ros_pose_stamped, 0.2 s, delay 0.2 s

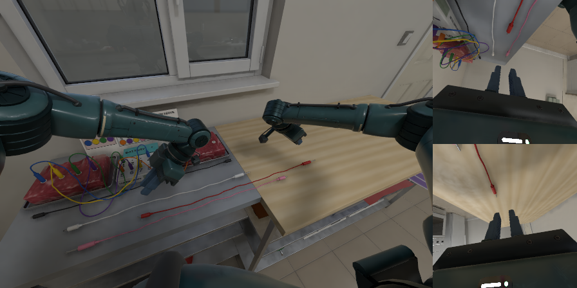R 513 -444 139, 11 -70 -71, 99 17 -1, 19. L 421 102 144, -14 75 -65, -98 -18 0, 19. Base. Head -14 39. Camera 112 -22 514, 75 -19 -63, -25 -97 0
right_pose: {position: {x: 0.5131, y: -0.4444, z: 0.1388}, orientation: {x: 0.594, y: 0.708, z: -0.248, w: 0.289}}
right_gripper: {position: 0.0188}
left_pose: {position: {x: 0.4210, y: 0.1023, z: 0.1443}, orientation: {x: -0.695, y: 0.583, z: 0.324, w: 0.269}}
left_gripper: {position: 0.0190}
base: {forward: 0.0000, left: 0.0000, turn_left: 0.000}
head: {pan: -0.249, tilt: 0.679}

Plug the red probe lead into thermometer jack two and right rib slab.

right_pose: {position: {x: 0.5132, y: -0.4438, z: 0.1390}, orientation: {x: 0.594, y: 0.708, z: -0.248, w: 0.290}}
left_pose: {position: {x: 0.4211, y: 0.1028, z: 0.1442}, orientation: {x: -0.696, y: 0.583, z: 0.323, w: 0.269}}
base: {forward: 0.0000, left: 0.0000, turn_left: -0.059}
